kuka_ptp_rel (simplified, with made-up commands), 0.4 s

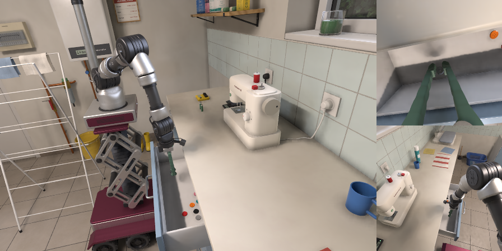R joints 59 60 3 106 6 12 -64, 317 -403 65, 5 1 -100, 1 -100 -1, 16. Torso joints 279. Camera 295 -1251 751, 13 88 -46, 98 -19 -9

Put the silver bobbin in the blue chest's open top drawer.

PTP_REL {A1 0.03, A2 4.34, A3 0.19, A4 -2.24, A5 -0.38, A6 -2.10, A7 0.17}
GRIP(0.0)
